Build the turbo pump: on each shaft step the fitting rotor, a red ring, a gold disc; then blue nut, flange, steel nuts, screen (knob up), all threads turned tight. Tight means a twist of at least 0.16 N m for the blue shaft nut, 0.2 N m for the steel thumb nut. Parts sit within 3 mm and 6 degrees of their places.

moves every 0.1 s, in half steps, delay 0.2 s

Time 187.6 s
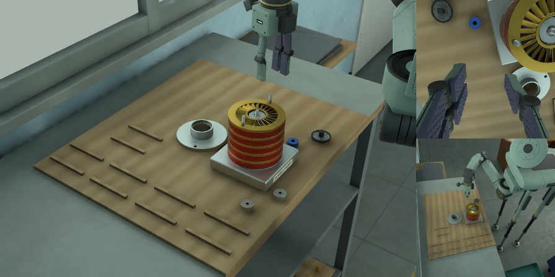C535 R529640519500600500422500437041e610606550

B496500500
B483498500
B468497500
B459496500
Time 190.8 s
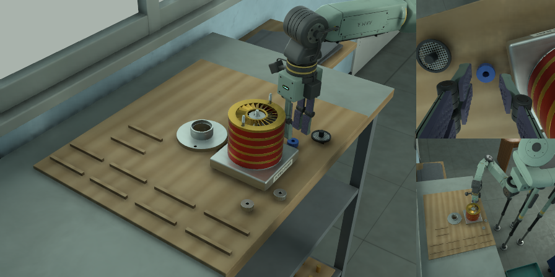C535 R544673511500600500422500437033e627621545

R498516500
R498532498
R498538498
R500530500
R500516500
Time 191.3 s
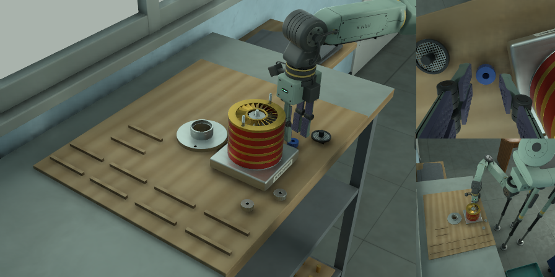C535 R543676511500600500422500437033e627622545

hold
hold
R500500498500500500480
hold
R500500500
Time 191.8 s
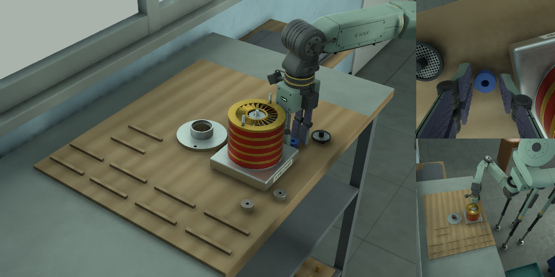C535 R543680511500600500422500437033e627624545

hold
hold
hold
hold
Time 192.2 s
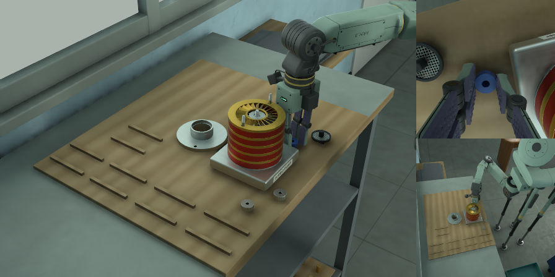C535 R543680511500600500422500437024e627624545

hold
hold
hold
R500484500
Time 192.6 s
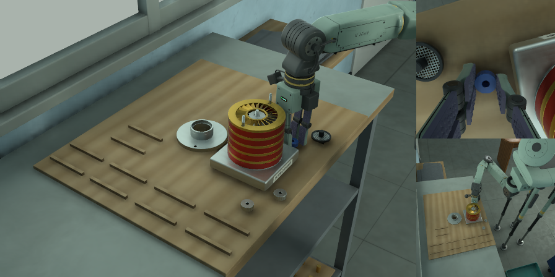C535 R543680511500600500422500437023e627624545

R500466500
R498448500
R498440498
R496432496500494500500
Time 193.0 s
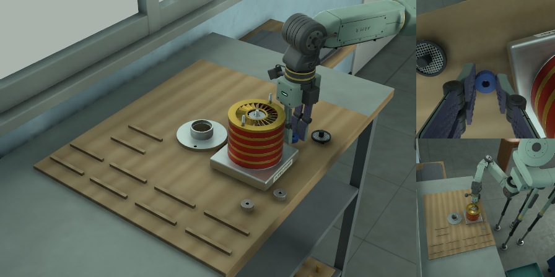C535 R543675511500600500422500437023e627622545

R494432494498486500500
R492432493498482500500
R490432493500482500500
R490432493500482500500e485450487
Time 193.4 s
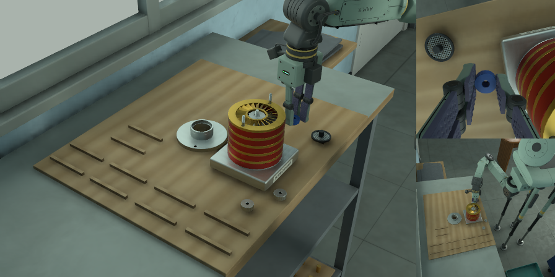C535 R542662510500600500426499433023e625616544

R491432491500480498500e487442483
R489432491500480500500
R485434487500480500500
R475444480500482500500
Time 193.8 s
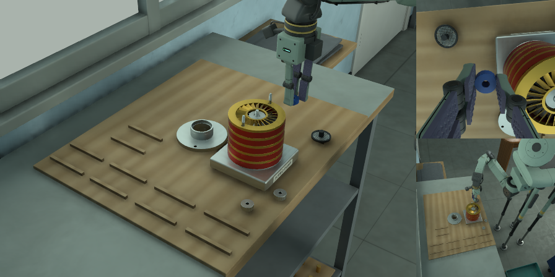C535 R541647508500600500436500423023e622607542

R466456470500480500500
R449470454500478500500
R438484446500474500500e406490500
R441506450500476500500e412508504
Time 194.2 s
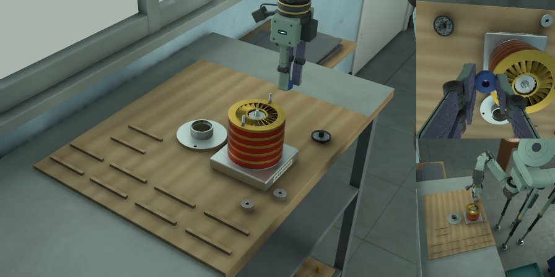C535 R535636503500600500448500415023e615601541

R456526463500478502500
R475538478500486502500
R491538491
R500526498
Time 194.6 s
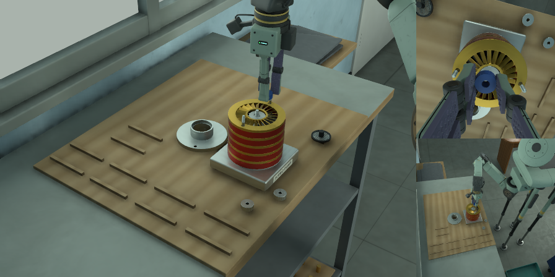C535 R524639494500600500462500407023e598600541

hold
hold
hold
hold
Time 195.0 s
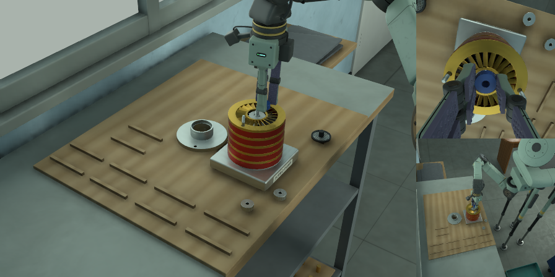C535 R524643493500600500463500407023e597603542

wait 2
R496500502
R494500504500498500500
R492502503
R490502503
R490502503
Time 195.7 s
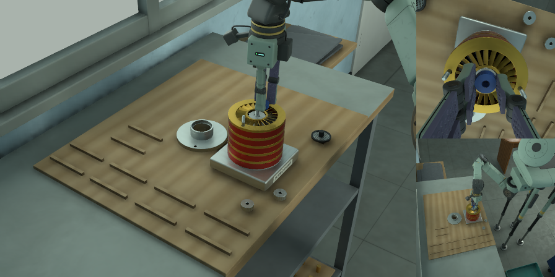C535 R523643494500600500464500407023e596603542

R490500503
R492502503
R496506502
R500510500
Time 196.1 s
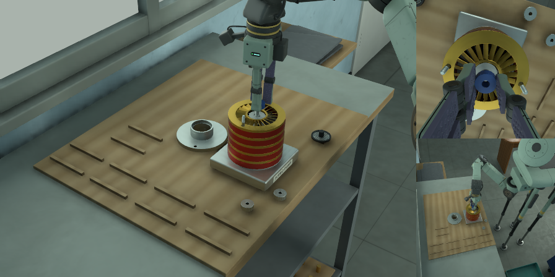C535 R521643495500600500464500407023e595603542

R500510500
R500510500
R500510500
R500508500
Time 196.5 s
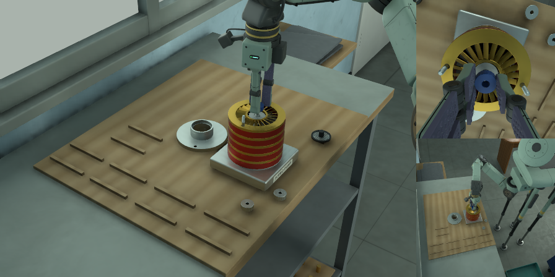C535 R520645495500600500464500407023e595604542

hold
hold
R500500500
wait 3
R500500500500500500510
R500500500500500500507
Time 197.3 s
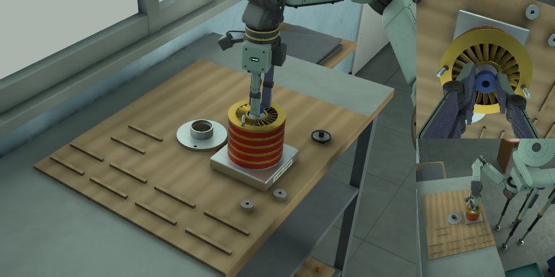C535 R520646495500600500464500407023e595604542

hold
hold
R506500494
R525500482
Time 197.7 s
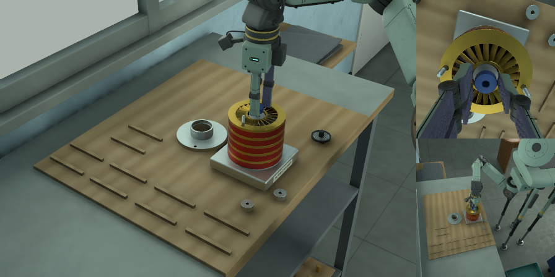C535 R520646495500600500464500407030e595604542

R529502482
R508502507
R478502527
R452502535
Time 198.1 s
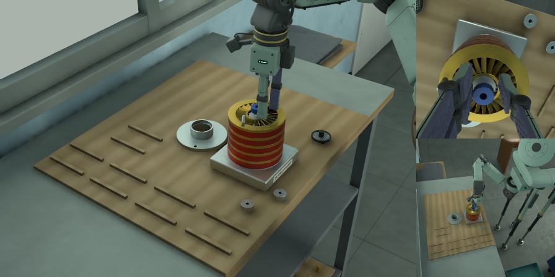C535 R524646492500600500464500407031e597604543

R446502524
R460500503
R493500480
R549500463
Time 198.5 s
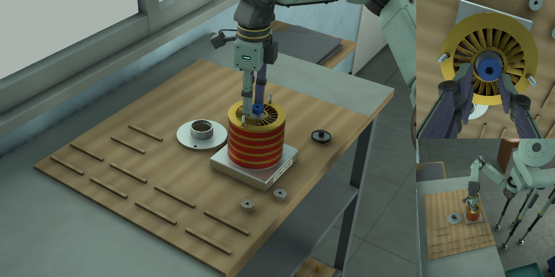C535 R516647498500600500464500407030e593605542

R572500471
R540500497498500500500
R490500523
R454502535
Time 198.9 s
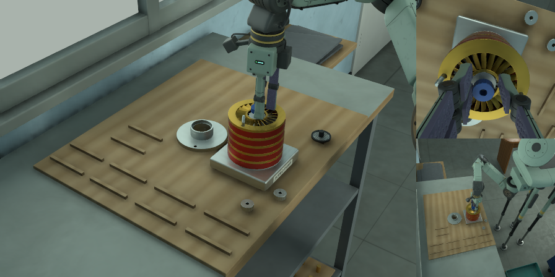C535 R524646493499600501464500407030e596603542

R446502522
R460500503e462502495
R493500480
R549500463
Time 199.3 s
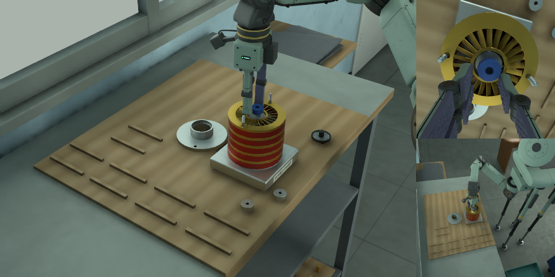C535 R516647497501600499464500407030e593604542

R572500469
R540500497
R490500525
R454502535
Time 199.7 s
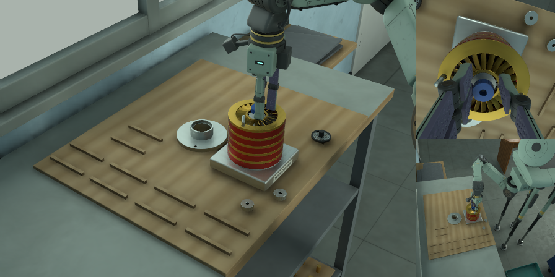C535 R524647493500600501464500407031e596604543

R446502522
R458502503
R493500480
R549498463
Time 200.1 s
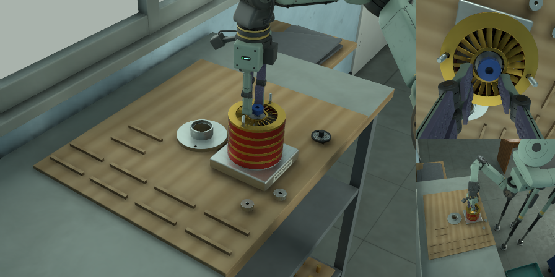C535 R516647498501600499464500407030e593605542

R572498469
R542500495
R490500523
R454502535
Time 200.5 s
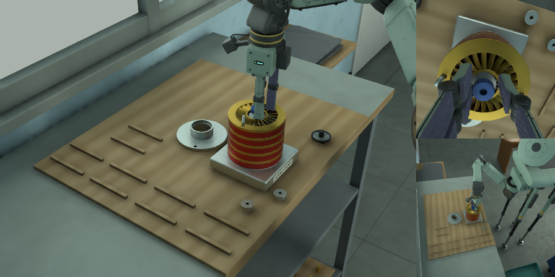C535 R524647493500600500464500407030e596604543

R448502523e460506497
R462500501
R496500478
R549500463
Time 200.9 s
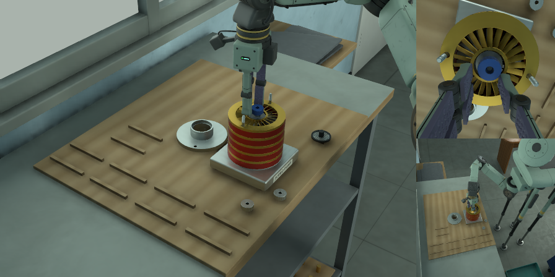C535 R516647498501600499464500407030e592605543

R572500471
R540500497
R490500525
R454502535
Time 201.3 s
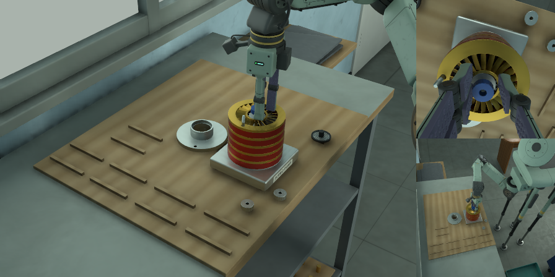C535 R524647493500600500464500407031e595604543

R446502522
R460502503
R493500480
R549498463
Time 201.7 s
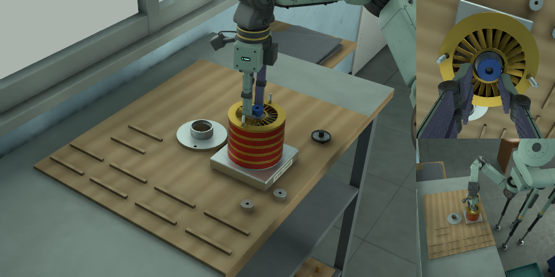C535 R516647497501600499464500407030e593605543

R572500469e548504507
R542500495e534512508
R490500523
R454500535
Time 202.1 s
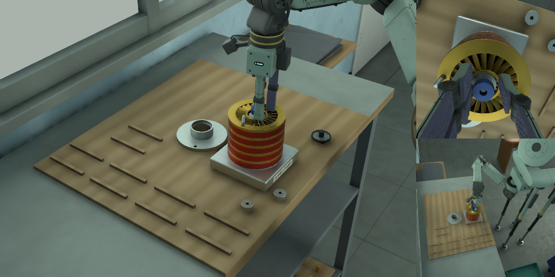C535 R524647493500600500464500407030e595604543

R450502527
R469500518
R489500507
hold
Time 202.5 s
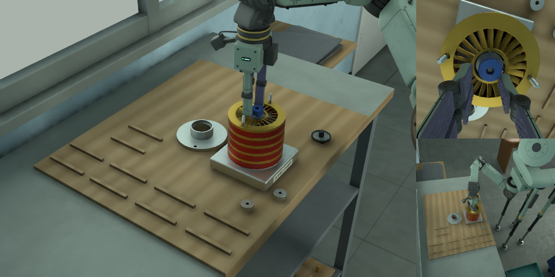C535 R516647498500600499464500407030e593606543

hold
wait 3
R500500498
hold
hold
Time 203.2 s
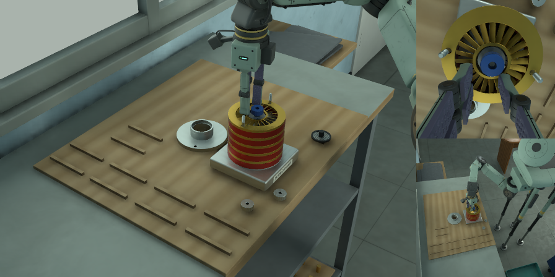C535 R516647498500600500464500407030e592606543

hold
R495500488
R496500476
R533500464
R571500465
R555500486
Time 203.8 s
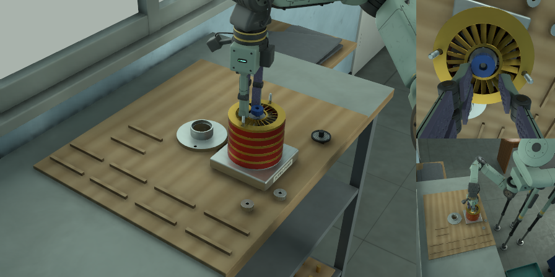C535 R515647496500600500464500407032e590605542

R507500519
R462500533
R444502528
R453500509
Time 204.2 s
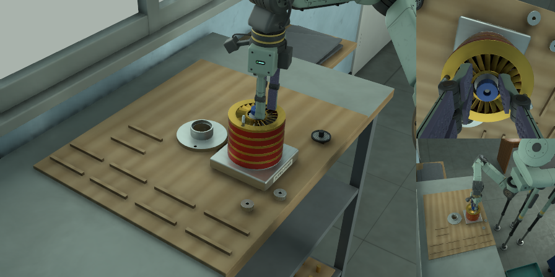C535 R522647495500600500464500407031e597605543

R475500488502498500500
R513500481502486502500
R539502489500468502500e521524511
R537502492498446500500e519532515
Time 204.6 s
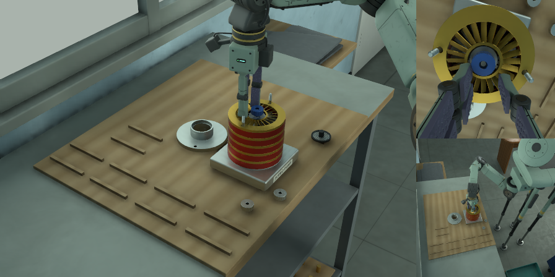C535 R515647496501600500465501406031e590605542

R516502499498436500500e510510505
R502500500500454500500e506488496
hold
hold
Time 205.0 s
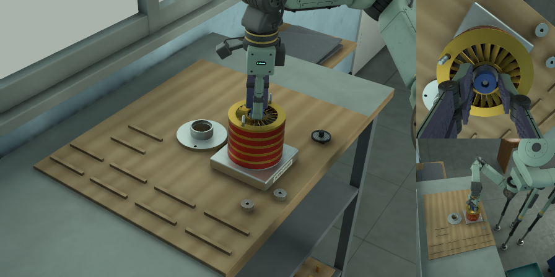C535 R520648495500600499501499400030e593608544

R500500502500500500483
hold
R500500500
hold
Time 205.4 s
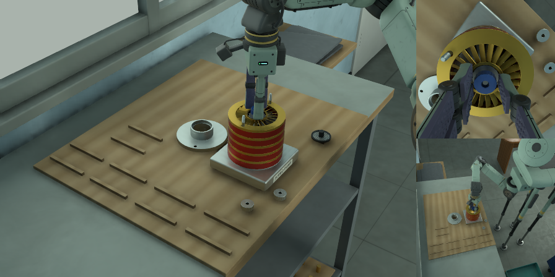C535 R520648495500600500505500400029e594607543

hold
hold
hold
hold
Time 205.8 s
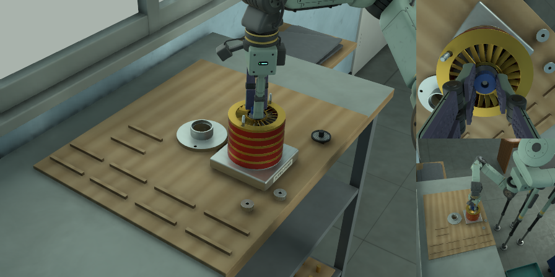C535 R520648494500600500505500400024e594607543

R500500500500506500500
R500500500500532500500
R500500500500560500500
R500500500500576498500
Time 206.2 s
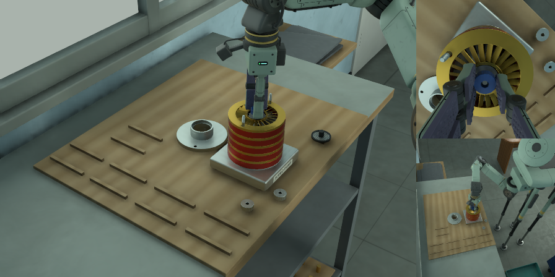C535 R520648495500600500501500400023e594607543

R500500500500572498500
R500500500500546500500
R500500500500518500500
hold
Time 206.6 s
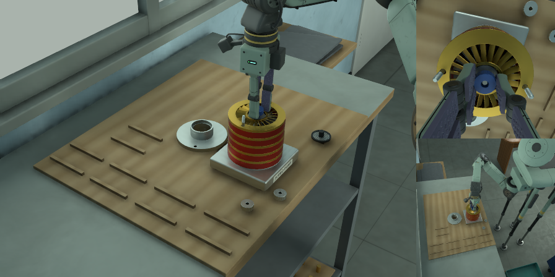C535 R520648495500600500454500411023e597600541

hold
R500500500500530500500e493516508
R500500500500562500500e496512506
R500500500500578500500e492512503
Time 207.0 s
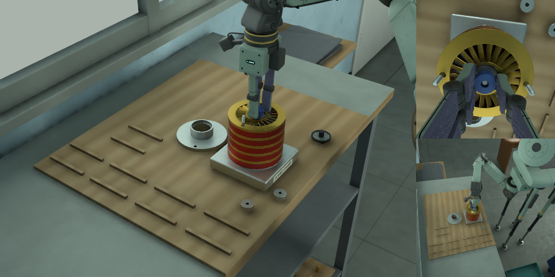C535 R520648495500600500450500414023e597598540

R500500500500580500500e502496498
R500500500500578500500e500498498
R502500500500574500500e500500500
R500500500500548500500
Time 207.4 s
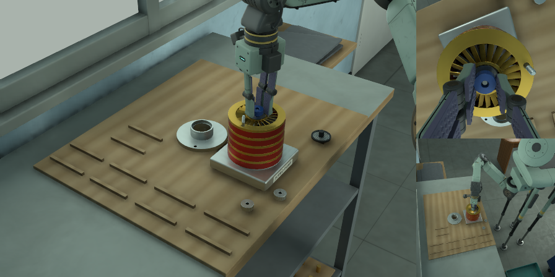C535 R520648495500600500412500452023e597600541

hold
hold
hold
R500500498500502500510
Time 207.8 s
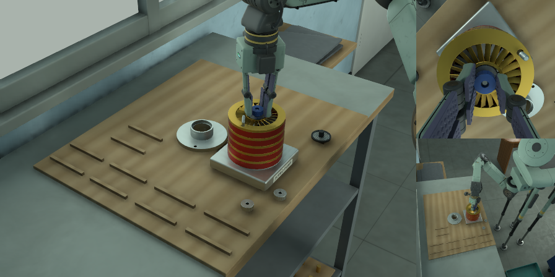C535 R520648495500600500403500478023e597600541

R500500498500502500509
hold
hold
hold
hold
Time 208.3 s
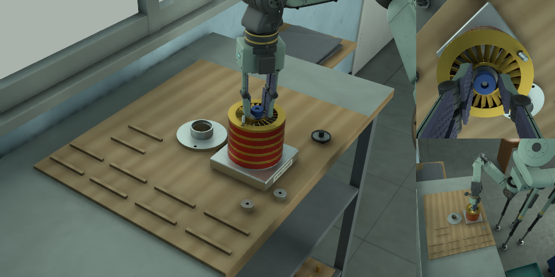C535 R520648494500600500402500478032e597600541

R500488502
R500470502
R496452506500498500500
R487444511500496500500
R468460528500494498538
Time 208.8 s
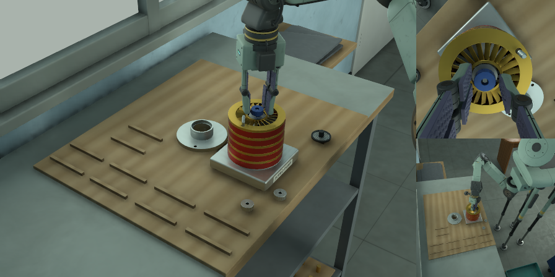C535 R520645495500600500402500479032e597599540

R445488548500494498500e462510499
R426522563500492500500
R417550571500492500500
R421574567500490502500
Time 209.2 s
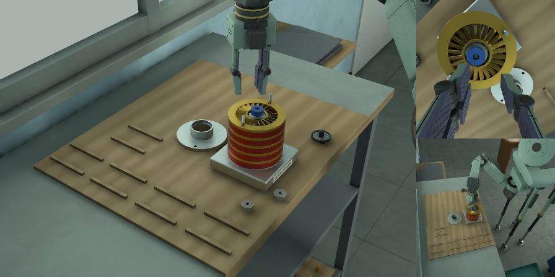C535 R514637500500600500403500475039e592597539

R434598556502490502500
R451606545502492502500
R460602535502492502500
R466588530502494502500
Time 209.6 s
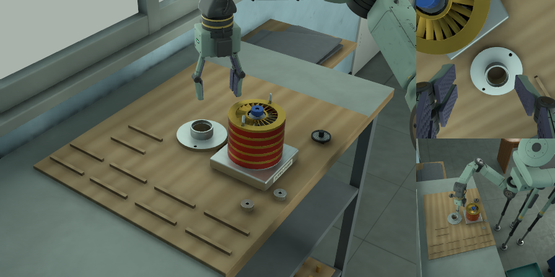C535 R499651514501600499405500469070e583606541

R475566520502494502500
R487538511
R496516506
R500504502500500500500
